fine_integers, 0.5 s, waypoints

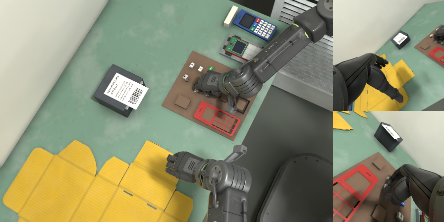R 568 -76 819, 5 0 -100, 100 7 5, 0, tips 14 29 90, 15 48 92, 6 36 58, -8 34 52, -18 34 46. L 484 177 1011, 0 0 -100, -100 0 0, 81, tips 13 10 103, 18 -89 104, 3 -90 105, -11 -90 102, -24 -88 86. Camera 378 309 2010, 22 -22 -95, -88 -47 -9
56764,-7581,81921,21191,22750,500,28,1437,2923,9026,1524,4799,9221,562,3624,5824,-796,3376,5164,-1818,3382,4625,48417,17657,101126,22209,-22188,-27,8060,1268,1037,10330,1772,-8905,10425,333,-8955,10524,-1054,-9010,10210,-2367,-8789,8573

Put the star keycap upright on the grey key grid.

55953,-8952,83459,21521,22562,84,18,1457,3239,8881,1542,4513,9058,555,3619,5846,-800,3378,5152,-1798,3344,4662,48434,17646,101122,22214,-22187,-31,8060,1268,1037,10330,1772,-8905,10425,333,-8955,10524,-1054,-9010,10210,-2367,-8789,8573
